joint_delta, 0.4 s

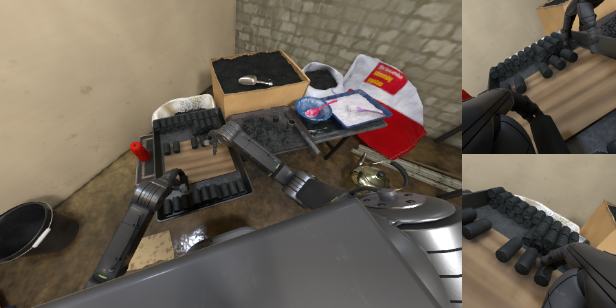R joints 25 16 -35 94 17 -67 41, 553 -60 104, -2 26 -97, 100 3 -1, 75, tips 12 -4 105, 20 83 106, 5 83 106, -8 34 56, -18 33 50. L joints -1 26 -31 123 8 -70 46, 413 96 95, 0 -26 -97, -100 0 0, 58, tips 13 -4 105, 20 -75 105, 6 -75 105, -8 -35 48, -18 -34 43. Torso joints 475. Base. Camera 120 -20 682, 53 -16 -84, -29 -96 0

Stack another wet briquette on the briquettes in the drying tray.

R637435506187571644386499t500500500i500500500m500500500r500500500l500500500 L391520488543428550529486t500492500i500503500m500505500r500499499l500499499 B500500500
